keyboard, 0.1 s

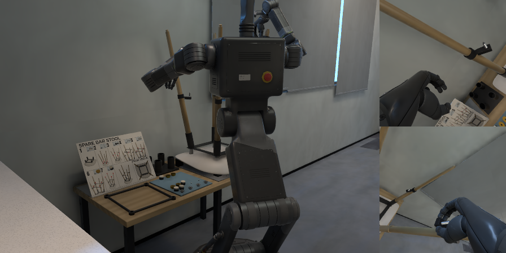R 425 -112 2076, 17 95 27, -49 -15 86, 16, tips 15 31 124, 24 63 125, 6 63 126, -10 43 56, -22 42 51. L -119 174 1961, -24 97 -8, 49 5 -87, 32, tips 15 -23 124, 24 -70 125, 6 -70 125, -10 -40 66, -22 -39 59. Base. Camera 1266, 0 21 98, 100 0 0

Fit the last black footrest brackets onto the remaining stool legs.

R> a4 f20 w2 e2 x15
